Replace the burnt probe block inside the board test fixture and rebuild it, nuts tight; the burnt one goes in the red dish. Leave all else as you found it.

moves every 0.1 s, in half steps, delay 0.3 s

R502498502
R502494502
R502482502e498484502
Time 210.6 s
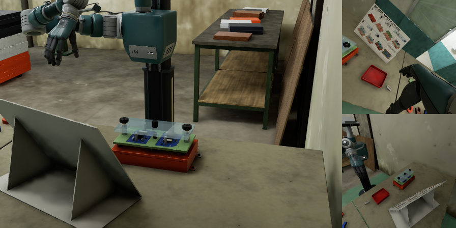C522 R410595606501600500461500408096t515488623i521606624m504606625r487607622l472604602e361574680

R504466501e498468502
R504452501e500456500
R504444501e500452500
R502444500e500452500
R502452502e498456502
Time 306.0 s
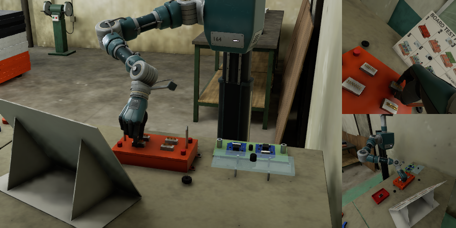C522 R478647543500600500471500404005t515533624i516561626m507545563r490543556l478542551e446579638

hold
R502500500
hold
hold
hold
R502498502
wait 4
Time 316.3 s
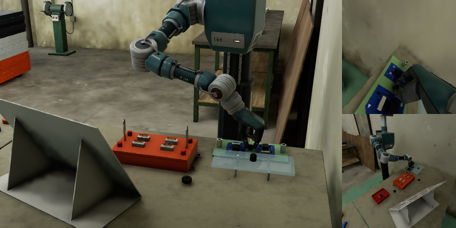C522 R570655554500600500598500478001t515536624i516559626m506545563r490543556l478542551e480590602

Rt504516495l502498502
Rl502498502
Ri501484494
hold
hold
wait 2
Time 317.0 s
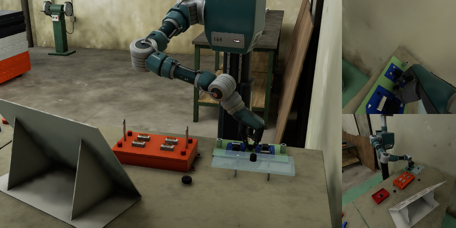C522 R570655554500600500598500478002t514535624i517558626m506545563r490543556l480538554e480590602

hold
R502486500
R502470500e495478495
R502448502e492466491
R503426503
R505406503
R502394500
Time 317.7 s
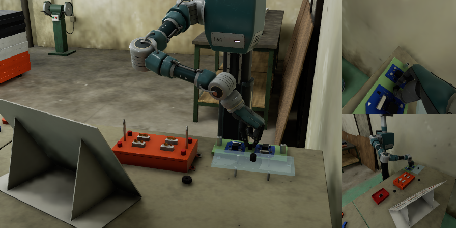C522 R570653554500600500598500478002t514535625i516558626m506545562r490543556l480538554e480588601

R492390500
R475396497e478444503
R444422496e459458521
R415452493502502500500e445478538
R396478491502504500500e439496550
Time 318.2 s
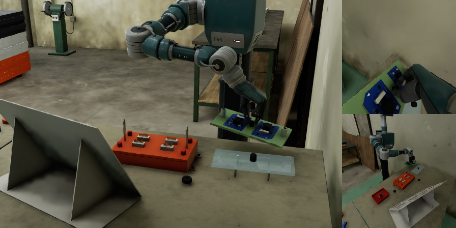C522 R569633554500600500598500478002t516535625i516558626m506545562r490543556l480538554e477576600

R391490488500504498500e445506550
R391496488e451506549
R393498488500502500500e457506548
R396496489500502500500e462504545
R394498490502502500500e466504544
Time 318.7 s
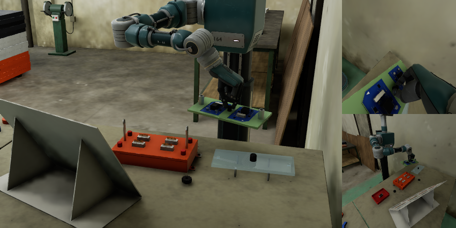C522 R547619552501600500597499476002t517535625i516558626m506545562r490543556l480538554e464571609

R394496490500502500500e471502539
R393496488500504500500e475498536
R396496489
R398496491500502500500
R410496492500502500500
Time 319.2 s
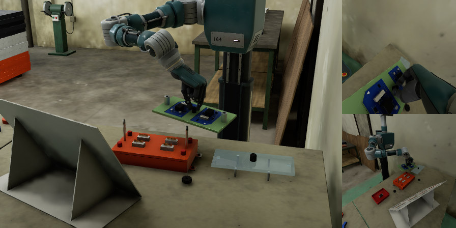C522 R522619549502600500597498475002t517535625i516558626m506545562r490543556l480538554e453572621

R427498493
R454506495500502500500
R479514498
R496510501
hold
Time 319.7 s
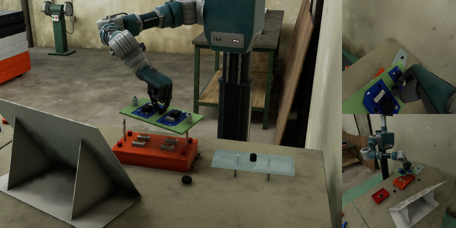C522 R494619546503600499596497472002t517535625i516558626m506545562r490543556l480538554e450573628

hold
hold
hold
hold
hold
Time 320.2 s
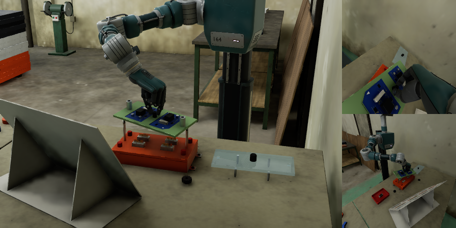C522 R491621545503600499596497472002t517535625i516558626m506545562r490543556l480538554e450574628

R506496501
hold
hold
hold
R502496502500498500500
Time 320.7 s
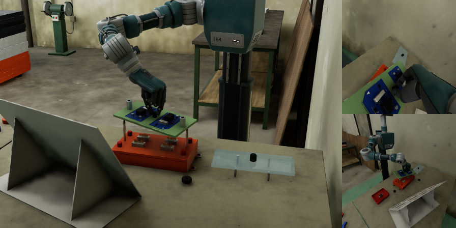C522 R491621545503600499596497472002t517535625i516558626m506545562r490543556l480538554e450574628

hold
R502496500500496500500
R502496502500494500500
R504496501500490498500
R504498501500490498500
